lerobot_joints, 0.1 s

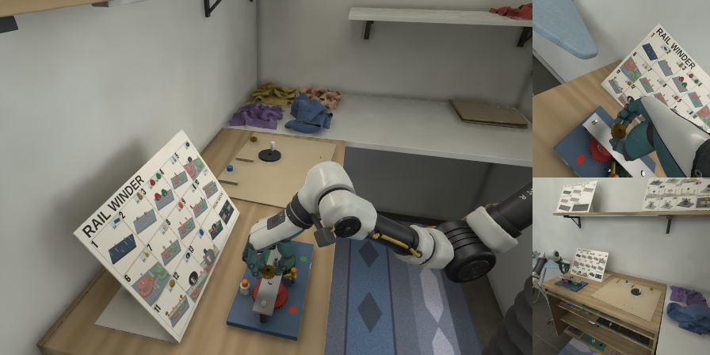R joints 31 8 95 0 -87 11, 577 -297 116, 0 0 -100, 98 -22 0, 22, tips 15 29 124, 24 65 125, 6 66 125, -10 42 56, -22 42 51. Torso joints 345. Base. Camera 684 162 642, -18 -82 -54, -98 21 0
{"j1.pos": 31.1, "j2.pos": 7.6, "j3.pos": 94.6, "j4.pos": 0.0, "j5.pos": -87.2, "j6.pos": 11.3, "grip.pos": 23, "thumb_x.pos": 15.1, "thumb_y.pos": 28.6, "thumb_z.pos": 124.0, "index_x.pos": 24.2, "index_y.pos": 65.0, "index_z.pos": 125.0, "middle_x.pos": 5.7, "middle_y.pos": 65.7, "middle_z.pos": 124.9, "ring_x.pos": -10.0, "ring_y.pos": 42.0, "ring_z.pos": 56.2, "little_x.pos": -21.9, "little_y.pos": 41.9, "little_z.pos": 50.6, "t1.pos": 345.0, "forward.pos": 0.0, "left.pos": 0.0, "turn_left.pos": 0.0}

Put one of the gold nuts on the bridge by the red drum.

{"j1.pos": 32.8, "j2.pos": 3.6, "j3.pos": 91.6, "j4.pos": 0.0, "j5.pos": -85.5, "j6.pos": 5.5, "grip.pos": 7, "thumb_x.pos": 17.1, "thumb_y.pos": 46.8, "thumb_z.pos": 118.8, "index_x.pos": 22.5, "index_y.pos": 55.1, "index_z.pos": 122.1, "middle_x.pos": 6.3, "middle_y.pos": 57.3, "middle_z.pos": 122.0, "ring_x.pos": -10.2, "ring_y.pos": 42.2, "ring_z.pos": 56.1, "little_x.pos": -21.2, "little_y.pos": 41.0, "little_z.pos": 50.9, "t1.pos": 345.0, "forward.pos": -0.1, "left.pos": -0.1, "turn_left.pos": 0.0}
